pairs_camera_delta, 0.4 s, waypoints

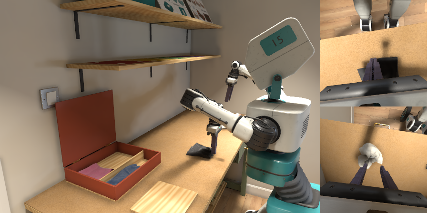R 502 -53 1713, -15 93 33, -50 22 -84, 50. L 310 260 1329, 1 97 25, -50 22 -84, 2. Base. Camera 596, -1 -97 -25

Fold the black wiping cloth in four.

R: position x=-1 y=+2 z=-2 rotation rx=-0.2 ry=+0.0 rz=-0.1 | L: position x=-1 y=+1 z=-1 rotation rx=-0.1 ry=+0.1 rz=+0.0 grip=+2 | base forward=+0 left=+0 turn_left=+0.0
